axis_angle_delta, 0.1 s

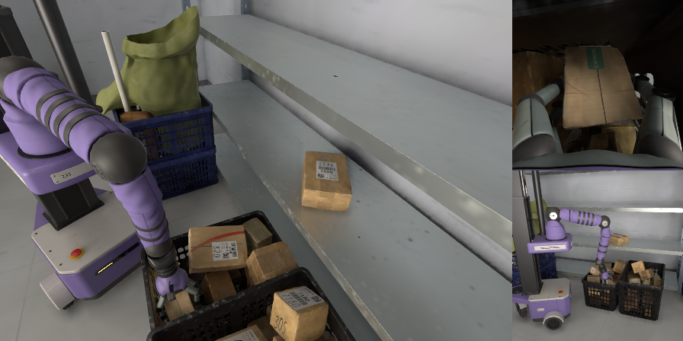R 468 27 201, 31 -9 -95, -50 -86 -8, 75, tips 18 -47 147, 18 44 147, -18 43 147, -18 -48 147. Camera 893 -160 1072, -48 63 -61, 79 62 2

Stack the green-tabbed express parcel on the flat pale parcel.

position: -0.3 0.3 2.1; rotation: -0.14 -0.34 0.93 0.1; gripper: 6.1; thumb: 0.0 0.7 0.0; index: 0.0 -1.2 0.0; middle: 0.0 -1.2 -0.1; ring: 0.0 1.3 0.0
